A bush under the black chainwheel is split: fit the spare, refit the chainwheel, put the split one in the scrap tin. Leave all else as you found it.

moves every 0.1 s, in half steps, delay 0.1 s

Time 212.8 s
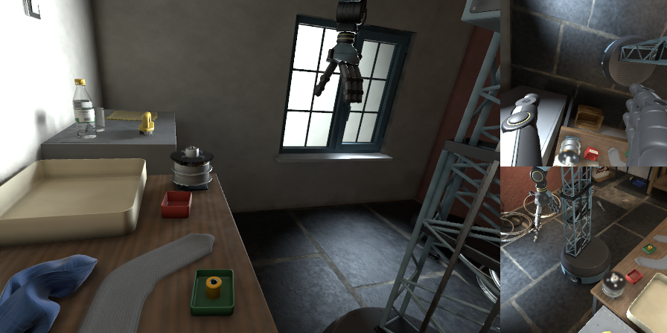C521 R584514507500600500546500411152t500408676i530590678m500590678r470590678e557352442

hold
B504500500
B514500500
B529500500
B542500500
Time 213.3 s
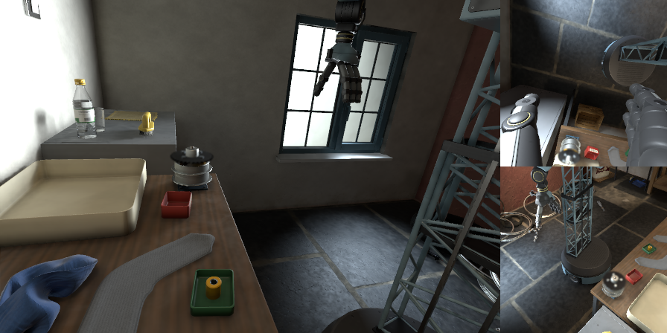C521 R581514505500600500546500411152t500408676i530590678m500590678r470590678e555352441

B552500500
B558500501
B561500501
B561500500
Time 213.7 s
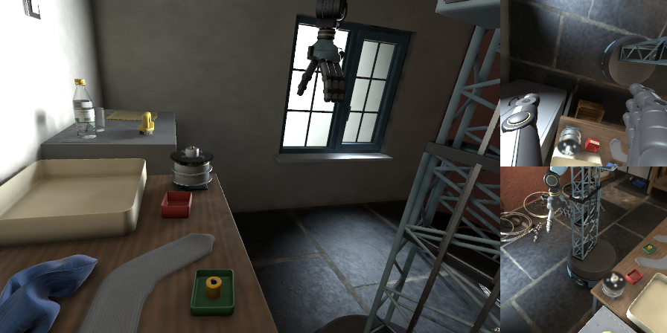C521 R561514495500600500546500411152t500408676i530590678m500590678r470590678e537352431

B556500500
B547500500
B536500501
B522500500
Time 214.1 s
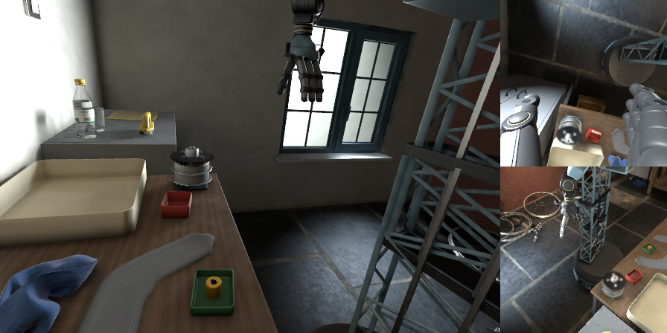C521 R541514484500600500546500411152t500408676i530590678m500590678r470590678e516352420

hold
hold
hold
hold
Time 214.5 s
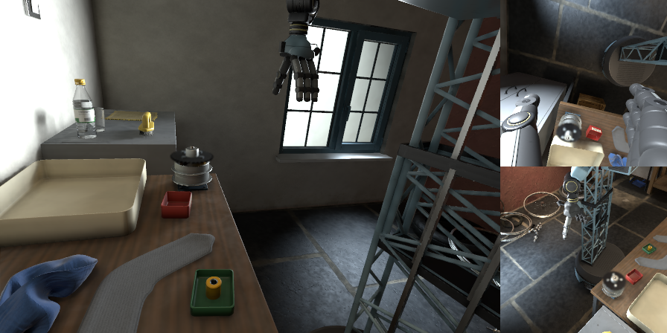C521 R538514483500600500546500411152t500408676i530590678m500590678r470590678e511352417

R496500498
hold
hold
hold
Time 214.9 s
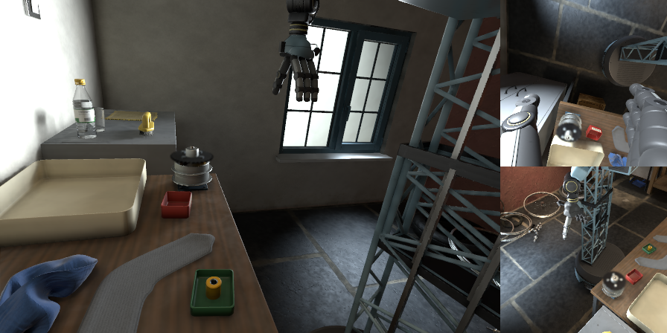C521 R538514482500600500546500411152t500408676i530590678m500590678r470590678e511352417

hold
Ri500501500r500501500
Ri500508497r500508497
Ri500517491r500517491
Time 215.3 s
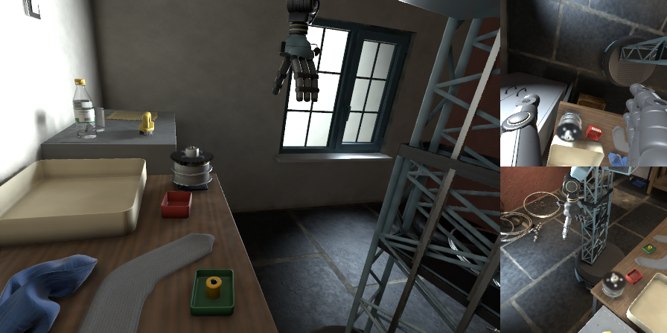C521 R538514482500600500546500411152t500408676i530591678m500590678r470591678e511352418

Ri500528483r500528483
Ri500523485r500523485
Ri500516489r500516489
Ri500508493r500508493
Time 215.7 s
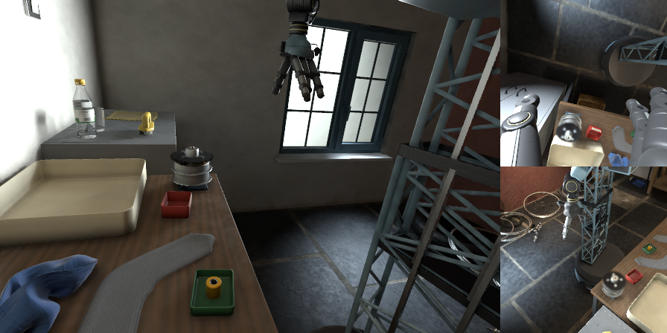C521 R538514482500600500546500411152t500407676i530619662m500590678r470619662e511352418

hold
Ri500502498r500502498
R497500499t500503500m500498500
R485504495500498500500t500506500m500494500
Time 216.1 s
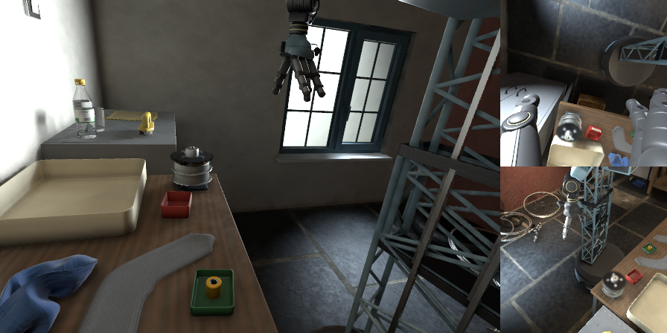C521 R538514482500600500546500411152t500407676i530621660m500590678r470621660e511352418

R466508490500492500500t500509500m500491500
R438516481500484500500t500510500m500490500
R412522473500476500500t500510499m500491499
R395528467500468500500t500508499m500490499
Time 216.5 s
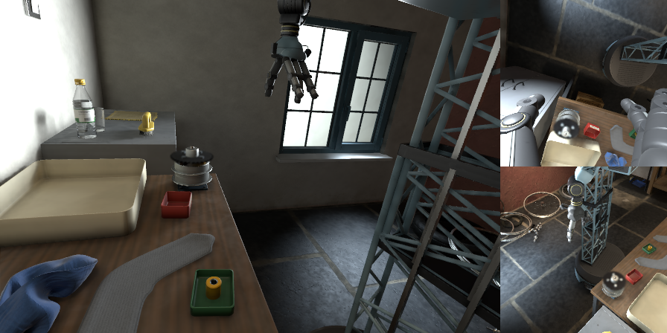C521 R528516480500600500554500416137t500418676i530622659m500579679r470622659e508353415

R386530465500462500500t500507500m500490500
R381532463500456500500t500506500m500490500
R381532463500452500500t500507500m500489500
R383530462500450500500t500507500m500489500
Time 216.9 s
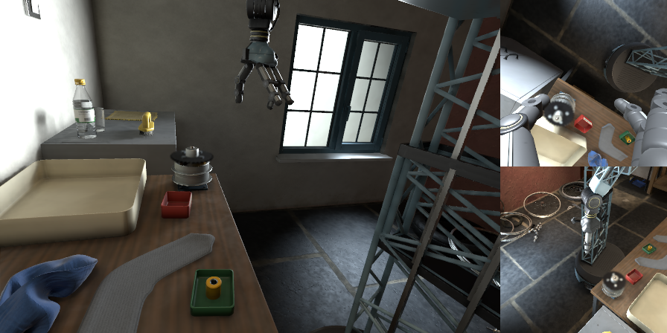C521 R504523472501600500576499435116t500427676i530622659m500566678r470622659e499359406

R384530464501450502500t500508500m500489500
R384530464499452503500t500508499m500489500
R382530465499452503500t500509500m500489500
R382532465501454502500t500509500m500489500
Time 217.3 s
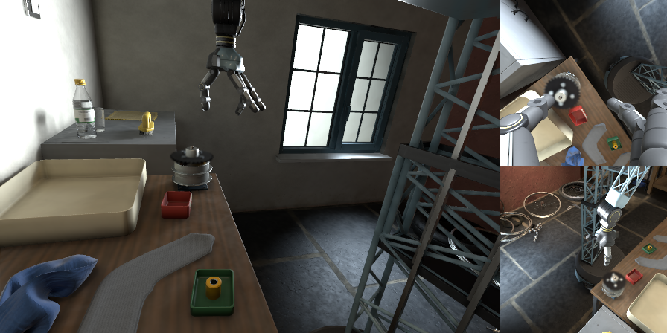C521 R479530465501600500594499467093t500436676i530622659m500552678r470622659e491366398

R389538466501460502500t500509500m500489500
R408546471501468502500t500509500m500495500
R431552481501476502500t500509500m500496500
R456552489499482503500t500509500
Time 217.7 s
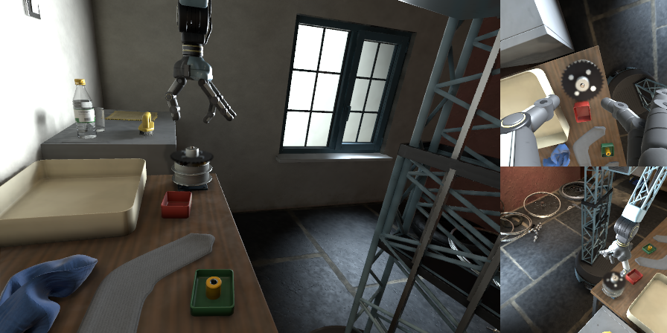C521 R455540458501600500600499496072t500447676i530622659m500542678r470622659e482380391

R478546494499488503500t500510500m500498500
R494532497t500501500m500497500
R499520498t500509499i500500499m500484497r500500499
R500508500t500502500i500503497m500499500r500503497
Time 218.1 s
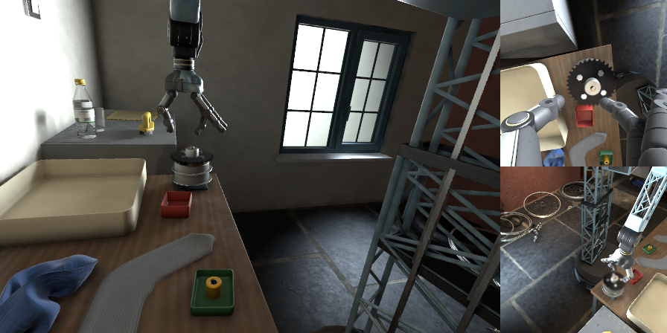C521 R452547457500600500600500502062t500453676i530622659m500539678r470622659e481386393

R500502500500500500500t500505500m500504501
Rt500502500i500503497m500508501r500503497
Ri500503497r500503497
R504502500
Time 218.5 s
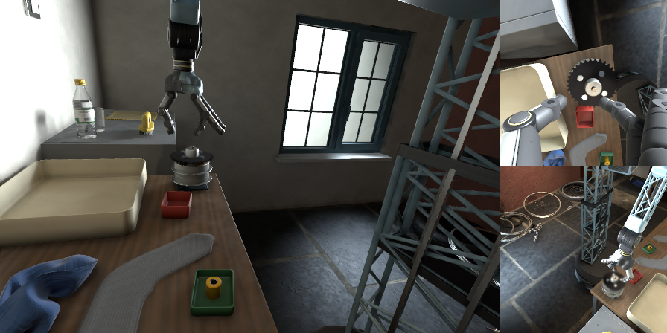C521 R452548457500600500600500502058t500458676i530620661m500539678r470620661e481387393

R510510501i500503497r500503497
R518524503t500502500i500506495m500498500r500506495
R527544507t500505500m500495500
R532558507
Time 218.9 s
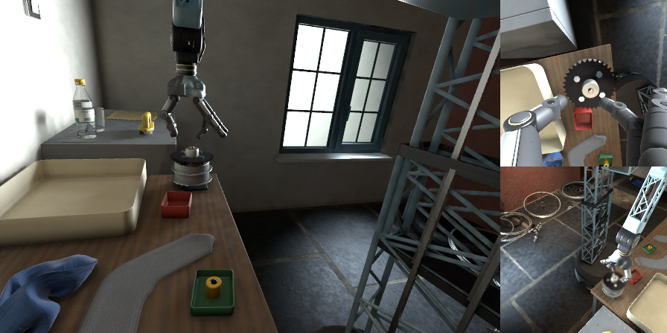C521 R454551458500600500600500502057t500459676i530620661m500539678r470620661e481388395

R521558504t500502500i500503497m500498500r500503497
R505548501t500508498i500499501m500488497r500499501
R499534498t500502500i500501499m500498500r500501499
R499522498t500504500m500497501
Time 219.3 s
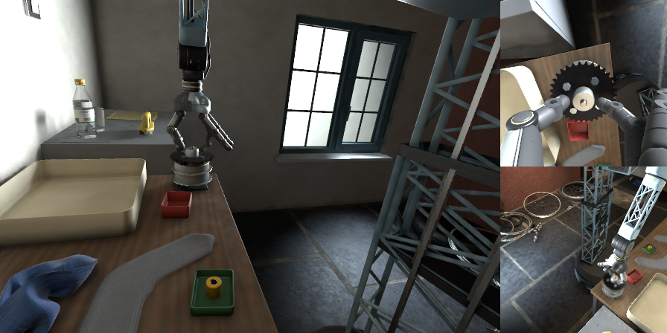C521 R458564458500600500600500502042t500465675i530622659m500530677r470622659e481397400

R500508500t500503501m500503502
Rt500504500
Rt500504500m500501500
Rt500505500
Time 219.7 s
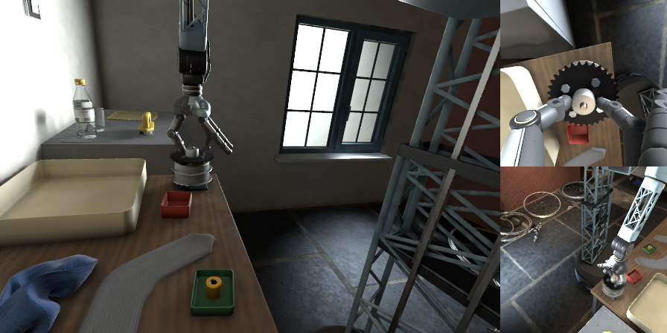C521 R458565458500600500600500502041t500468676i530623659m500532678r470623659e480398401

Rt500507498i500501499m500487496r500501499
Rt500517494i500498502m500471490r500498502
Rt500527489i500494505m500459482r500494505
Rt500528489i500492507m500459481r500492507
Rt500529489i500492506m500458481r500492506
